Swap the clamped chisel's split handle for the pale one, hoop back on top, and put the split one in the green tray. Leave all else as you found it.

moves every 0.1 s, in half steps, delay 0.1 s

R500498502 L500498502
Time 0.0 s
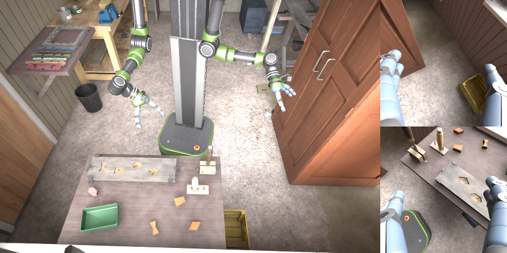C552 R451719432544571444426494433126t500425646i512574647m488574647e431672535 L634712458562565456444497417126t500575645i512426647m488426647e528673529

B502498504
B508494514
B517488528
B526481542
L492498496 B534476554
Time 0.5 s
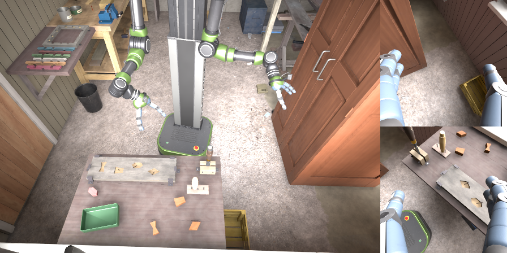C552 R454719427547571447429493429126t500425646i512574647m488574647e429672530 L635712463564565459448496414126t500575645i512426647m488426647e527673528

B540472564
B545470572
B548468577
B549468579
B548468578
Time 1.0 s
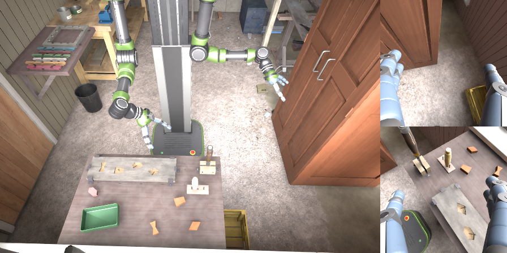C552 R467719402559570460449494414126t500425646i512574647m488574647e419672499 L634711481572565476471497404126t500575645i512426647m488426647e514673518

B545470574
B541472567
B535476558
R500498506 B528480546
B520485533
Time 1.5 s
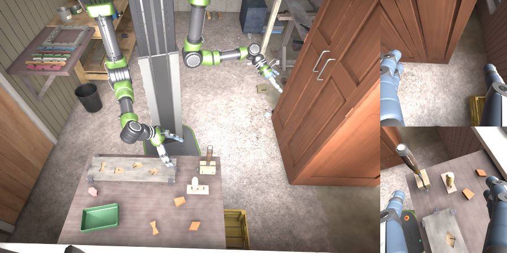C552 R487720381566571475471494405126t500425646i512574647m488574647e417672463 L630711499576565494495497400126t500575645i512426647m488426647e504673506

B511491519
hold
hold
hold
hold
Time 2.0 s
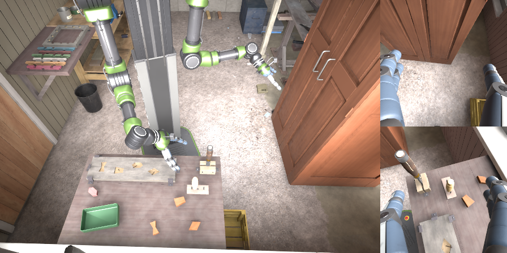C552 R491719379567571478475494403126t500425646i512574647m488574647e417672454 L628711503576565497499497400126t500575645i512426647m488426647e502673502

hold
hold
hold
hold
hold
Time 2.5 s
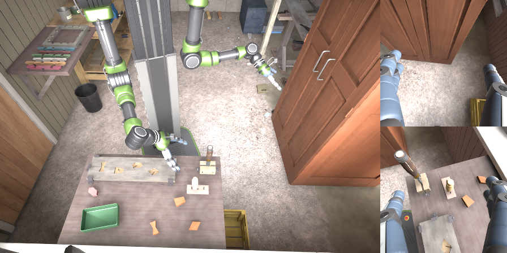C552 R491720378567571478475494403126t500425646i512574647m488574647e418672454 L628712502576565498499497400126t500575645i512426647m488426647e502673503

hold
hold
hold
hold
R500500502t500507500i500493500m500493500 L492498496502502504500t500492500i500508500m500508500
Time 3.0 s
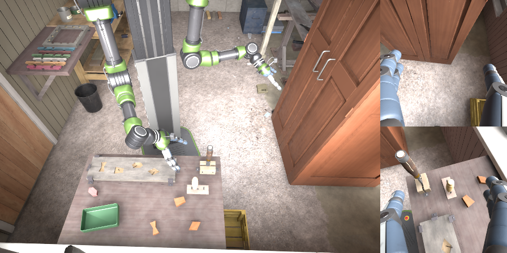C552 R491719379567571478475494403126t500425646i512574647m488574647e418672454 L628712503576565498499497400126t500575645i512426647m488426647e502673502

R500500506498502498500t500512500i500488500m500488500 L484498488504504508500t500488500i500512500m500512500
R502502510498504496500t500511500i500489500m500489500 L471498473505510518500t500488500i500512500m500512500
R504504512498506496500t500511499i500490499m500490499 L459498457509516528500t500489500i500511500m500511500
R508506516498506494500t500511500i500489500m500489500 L442498438513524540500t500489500i500511500m500511500
R511508520496508492500t500511500i500489500m500489500 L430498426517528548500t500489500i500511500m500511500
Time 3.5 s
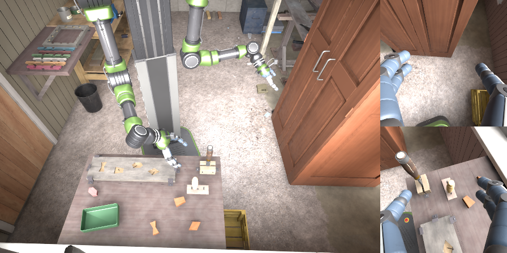C552 R492720380568569476473494404103t500439646i512559647m488559647e417673456 L624712498569573496494500400102t500560646i512441647m488441647e501673503

R515510522494510490500t500512500i500488500m500488500 L420498416518530555500t500489500i500511500m500511500
R517512527494512488500t500511500i500489500m500489500 L417498412518532559500t500489500i500511500m500511500
R519516533494516486500t500503500i500498500m500498500 L415500408518534561500t500489500i500511500m500511500
R521518537492518484500t500515499i500488500m500488500 L413500403518534559500t500500499i500500499m500500499
R525520541493520482500t500502500i500498500m500498500 L403500395518532557500t500491499i500507499m500507499
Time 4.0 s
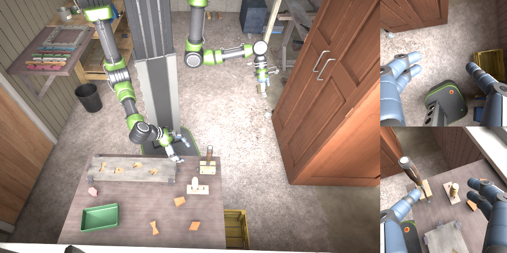C552 R495723384571563469465493407076t500453646i512546647m488546647e415673462 L607712480536593495471506405070t500544646i512457647m488457647e506673506

R527520543491520480500t500516498i500487499m500487499 L395502387516530552500t500497500i500503500m500503500
R527520545491520480500t500497500i500501500m500501500 L387502381515524544500t500495500i500505500m500505500
R527522545491522480500 L383502377511518534500t500490499i500508500m500508500
R529522547491522480500 L382502375505512520500t500478496i500517498m500517498
R529522547493522480500 L380504374502506512500t500501500i500501500m500501500
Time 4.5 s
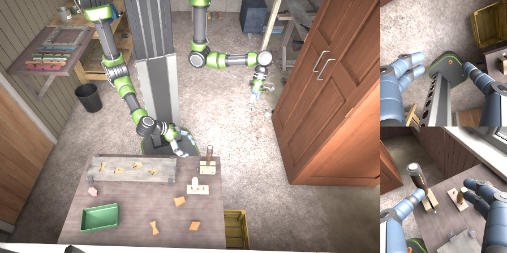C552 R502727392573551455451493413065t500459645i512541647m488541647e410674473 L586713457505600503453506412055t500536645i512463646m488463646e514674506

R527522547493522480500 L377504376t500507501
R527522545491522480500 L377504376i500491501m500491501
R527522543491520480500 L379504376
R527520541491518482500 L380504374i500498500m500498500
R523518537492516484500 L380504374
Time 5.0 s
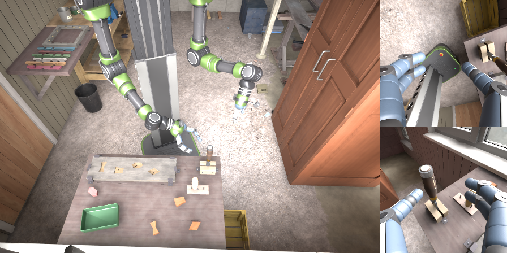C552 R508731401571538441438496422068t500457645i512542647m488542647e404673478 L562714432502600505451505413059t500538645i512462647m488462647e513674509

R519518533494516486500 L380504372
R517514529494514486500 L380504374
R515514524496512490500 L381504377
R511510520496510492500 L391502389
R508508516496506494500 L405502403
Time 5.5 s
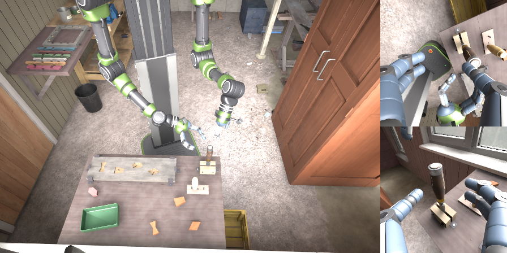C552 R512734406568529432429499429068t500457645i512542647m488542647e402673477 L538715407502600505451505413059t500539645i512462646m488462646e517674502

R506504514498504496500 L426502426
R504504510498502496500 L449500449
L473500473
hold
hold
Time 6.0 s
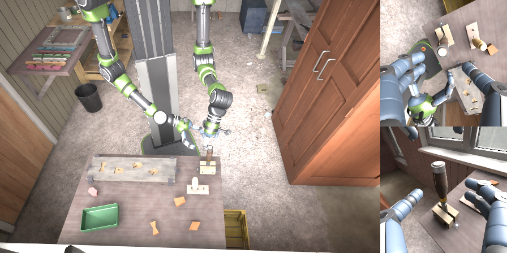C552 R513735408567526430428500431068t500457645i512542647m488542647e403673475 L526716395502600504451504413059t500539645i512462646m488462646e518673492

R500498504 L498498500
hold
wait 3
L498498504
R500498504
hold
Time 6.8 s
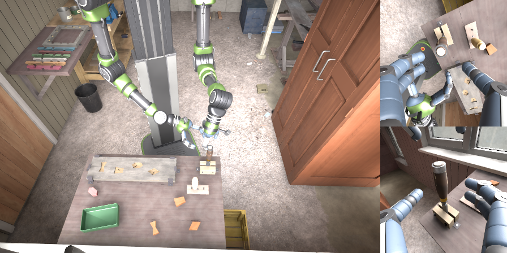C552 R513735408567526430428500431068t500457645i512542647m488542647e403673475 L525715394502600503451504413059t500539645i512462646m488462646e518673492

L500498502
hold
hold
R502506502500502500500t500505500i500495500m500495500 L500502502t500495500i500505500m500505500
R506516502 L500510502
R518530497t500505500 L502522504t500495500i500505500m500505500
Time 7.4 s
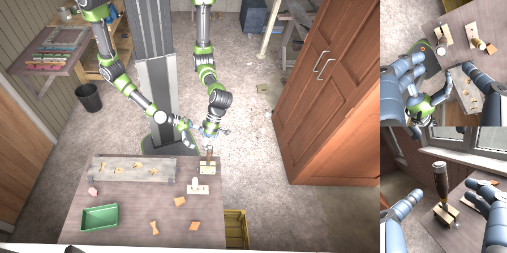C552 R513735409567526430427500431067t500458645i512541647m488541647e403673475 L525715394502600503451504413058t500538645i512463646m488463646e518673492

R530538487t500505500i500495500m500495500 L504534504t500495500i500505500m500505500
R541536473t500505500i500495500m500495500 L506548504t500495500i500505500m500505500
R547530461t500505500i500495500m500495500 L506558504t500495500i500505500m500505500
R547524453t500505500i500495500m500495500 L504558504t500495500i500505500m500505500
R545518453t500505500i500494500m500494500 L502552504t500495500i500505500m500505500
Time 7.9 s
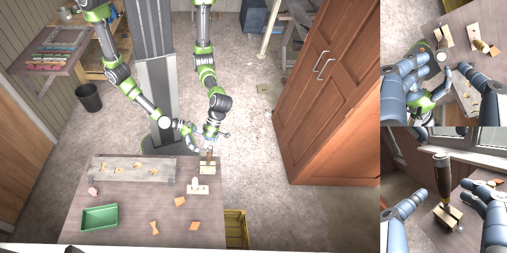C552 R519741405566526429427500432051t500466646i512534647m488534647e412674469 L526723395502600504451504413043t500530646i512470647m488470647e518673493

R537514461t500505500i500494500m500494500 L500538504t500495500i500505500m500505500
R527510473t500505500i500494500m500494500 L500526504t500495500i500505500m500505500
R514506484t500505500i500494500m500494500 Lt500495500i500505500m500505500
Rt500505500i500494500m500494500 Lt500495500i500505500m500505500
Rt500505500i500494500m500494500 L498500502t500495500i500505500m500505500
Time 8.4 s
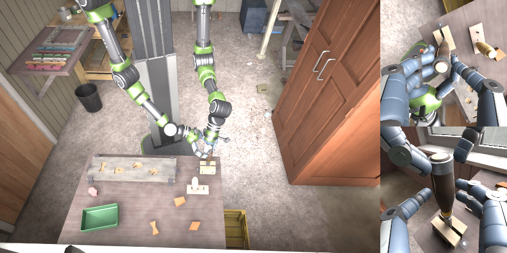C552 R526745397566526429427500432036t500473646i512526647m488526647e423673461 L527731395502600504451504413029t500523646i512477647m488477647e518673494

Rt500505500i500494500m500499500 Lt500495500i500505500m500499500
Rt500502500i500499499 Lt500499500i500501500m500501500
Rt500512495i500490496m500489496 L498498502t500488495i500509497m500511497
Rt500524489i500480492m500478492 L498492502t500477489i500518493m500521493
Rt500532483i500472488m500471488 L498484502t500477489i500519493
